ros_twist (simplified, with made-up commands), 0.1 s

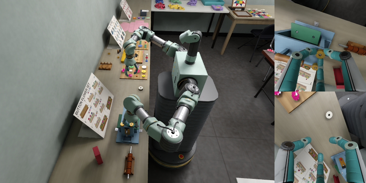R 443 -125 235, 1 -2 -100, -50 87 -2, 57, tips 0 -37 147, 31 18 147, -32 19 147. L 391 330 165, 5 -8 -100, -72 68 -9, 22, tips 0 19 146, 16 -10 146, -16 -9 146. Base. Camera 311 928 1056, 5 -71 -70, -100 -7 0

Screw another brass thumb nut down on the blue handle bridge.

right_twist: {linear: {x: 0.000, y: 0.000, z: 0.000}, angular: {x: 0.00, y: 0.00, z: 0.00}}
right_gripper: {position: 0.058}
right_thumb: {thumb_x: 0.000, thumb_y: 0.000, thumb_z: 0.000}
right_index: {index_x: 0.000, index_y: 0.000, index_z: 0.000}
right_middle: {middle_x: 0.000, middle_y: 0.000, middle_z: 0.000}
left_twist: {linear: {x: 0.000, y: 0.000, z: 0.000}, angular: {x: 0.09, y: -0.16, z: -1.80}}
left_gripper: {position: 0.007}
left_thumb: {thumb_x: 0.000, thumb_y: 0.000, thumb_z: 0.000}
left_index: {index_x: 0.000, index_y: 0.000, index_z: 0.000}
left_middle: {middle_x: 0.000, middle_y: 0.000, middle_z: 0.000}
cmd_vel: {linear: {x: 0.000, y: 0.000}, angular: {z: 0.00}}
